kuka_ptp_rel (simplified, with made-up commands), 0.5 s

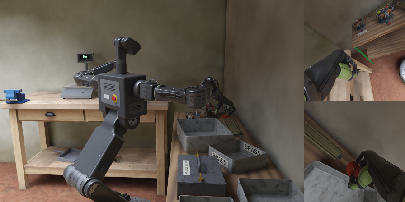R joints 84 91 -79 121 58 -82 71, 404 -470 140, 0 -1 -100, 75 -66 0, 29, tips 16 17 107, 16 78 108, 6 45 64, -10 43 57, -21 42 52. L joints 106 95 -80 133 101 -73 10, 334 309 222, 1 0 -100, -87 50 -1, 0, tips 15 -36 124, 16 -58 125, 6 -43 75, -10 -40 66, -21 -39 59. Torso joints 372. Base. Camera -909 -1302 562, 65 73 -21, 74 -67 -2

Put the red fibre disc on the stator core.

R: PTP_REL {A1 3.39, A2 -16.49, A3 -0.76, A4 3.90, A5 -0.40, A6 -11.18, A7 11.48}
R: GRIP(13.9)
L: PTP_REL {A1 1.37, A2 0.22, A3 -1.92, A4 0.22, A5 -0.43, A6 0.34, A7 -0.08}
SET_torso({t1 2.9})
